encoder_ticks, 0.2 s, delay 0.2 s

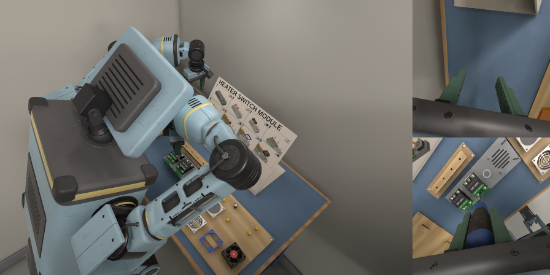R joints 150 13 -99 115 -60 77 119, 336 4 200, 0 0 -100, -41 -91 0, 29. L joints 124 43 -95 75 96 -92 122, 600 317 126, 1 0 -100, -100 0 -1, 51. Torso joints 415. Base. Camera 79 -553 973, 36 53 -76, 85 -53 4
3751,2201,926,3355,1369,2924,3407,29,3464,2534,964,2901,3141,1003,3434,51,415,0,0,2048

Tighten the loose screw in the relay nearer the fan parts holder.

3817,2188,858,3350,1419,2860,3775,0,3464,2533,964,2900,3140,1003,3434,51,415,0,0,2048
